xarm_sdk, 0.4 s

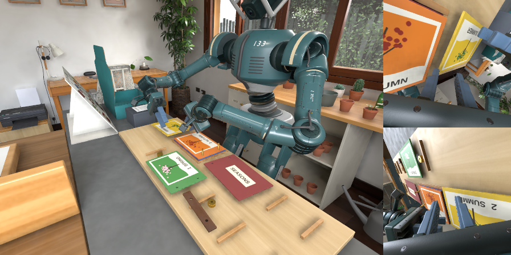R 473 -105 73, 1 77 -64, 0 -64 -77, 30. L 387 -35 68, -16 -76 -63, 15 -65 75, 30. Base. Camera 810 628 423, -49 -76 -43, -83 55 -1
right.set_servo_cartesian([472.6, -104.6, 73.2, -130.0, -0.3, -0.1])
right.set_gripper_position(232)
left.set_servo_cartesian([386.9, -35.4, 67.7, 130.2, 12.4, -1.3])
left.set_gripper_position(234)
base.move(0.0, 0.0, 0.0)

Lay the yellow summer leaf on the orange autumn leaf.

right.set_servo_cartesian([472.8, -104.0, 64.4, -130.1, -0.4, -0.2])
left.set_servo_cartesian([387.7, -35.8, 63.9, 130.2, 12.4, -1.2])
